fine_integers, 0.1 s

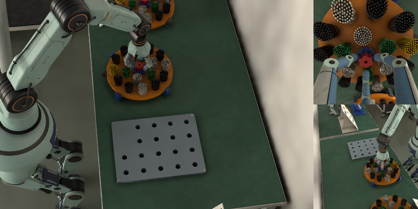R 435 221 94, 1 1 -100, -63 77 0, 48, tips 0 -32 147, 27 16 146, -27 17 146. Base. Camera 310 -954 1649, 9 52 -85, 99 -13 3
43500,22097,9429,-10546,29483,69,4754,0,-3171,14707,2737,1575,14620,-2741,1657,14615,0,0,0

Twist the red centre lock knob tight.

43494,22101,9429,-17372,26067,106,4758,0,-3168,14712,2748,1576,14614,-2719,1649,14614,-3,3,0
